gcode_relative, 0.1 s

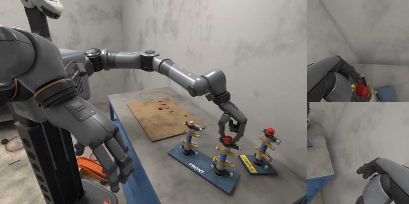R 549 -258 331, 0 0 -100, 100 0 0, 96, tips 17 -13 122, 29 106 123, 6 107 125, -18 107 121. L 788 144 202, -3 -15 -99, -100 -4 3, 11, tips 17 -26 123, 25 -65 126, 6 -44 75, -13 -41 67. Base. Camera 743 -440 586, -38 81 -44, 90 44 3

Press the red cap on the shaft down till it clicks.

T1 G91 G1 X-0.4 Y-0.5 Z-0.2
T2 G91 G1 X0.0 Y0.0 Z0.0 A0.0 B0.0 C0.0 S7.7
